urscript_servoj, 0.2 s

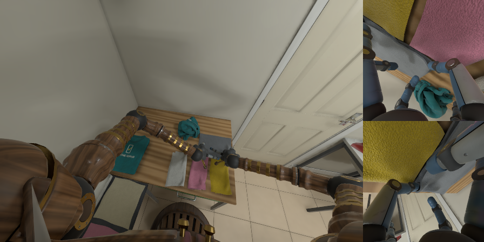R joints 59 64 -134 106 7 -65 104, 614 -286 830, 55 -16 -82, 79 -22 57, 41, tips 0 -30 179, 146 0 157, 0 30 178, -146 0 157. L joints 16 66 -129 96 15 -60 104, 615 -63 830, 55 -16 -82, -79 23 -57, 41, tips 0 30 179, 146 0 157, 0 -30 178, -146 0 158. Torso joints 532. Base. Head 11 49. Camera 114 12 1773, 64 12 -76, 18 -98 0
servoj([1.0314, 1.1088, -2.3434, 1.8566, 0.1283, -1.1313, 1.8113]) # right
rq_move(202) # right
set_thumb([0.000, -0.030, 0.179]) # right
set_index([0.146, 0.000, 0.157]) # right
set_middle([0.000, 0.030, 0.178]) # right
set_ring([-0.146, 0.000, 0.157]) # right
servoj([0.2853, 1.1499, -2.2570, 1.6759, 0.2680, -1.0459, 1.8174]) # left
rq_move(202) # left
set_thumb([0.000, 0.030, 0.179]) # left
set_index([0.146, 0.000, 0.157]) # left
set_middle([0.000, -0.030, 0.178]) # left
set_ring([-0.146, 0.000, 0.158]) # left
set_torso([0.532])
set_base([0.000, 0.000, 0.0000])
set_head([0.1844, 0.8549])

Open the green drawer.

servoj([1.0426, 1.1144, -2.3484, 1.8844, 0.1246, -1.1478, 1.8129]) # right
set_index([0.146, 0.000, 0.158]) # right
set_middle([-0.001, 0.031, 0.179]) # right
set_ring([-0.147, 0.000, 0.157]) # right
servoj([0.2837, 1.1606, -2.2635, 1.7011, 0.2687, -1.0626, 1.8324]) # left
set_index([0.146, 0.000, 0.158]) # left
set_middle([0.000, -0.030, 0.179]) # left
set_ring([-0.146, 0.000, 0.157]) # left
set_torso([0.531])
